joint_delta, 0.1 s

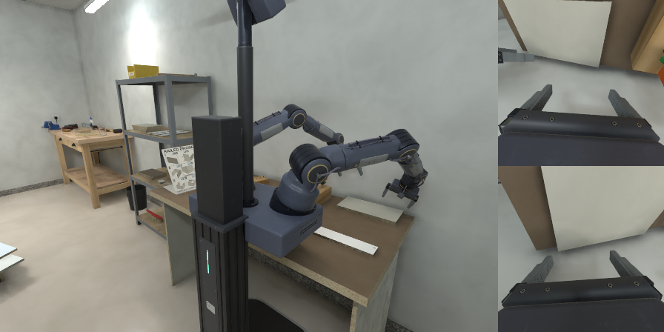R joints 32 71 19 48 -6 38 -35, 704 -351 77, 45 33 -83, -15 94 29, 110. L joints -37 79 -34 49 31 36 8, 693 -113 171, 42 -28 -86, 7 96 -27, 110. Torso joints 583. Base. Camera -659 -594 597, 71 65 -27, 67 -74 -1

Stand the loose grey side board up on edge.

L534575531453514439458500 B500500500
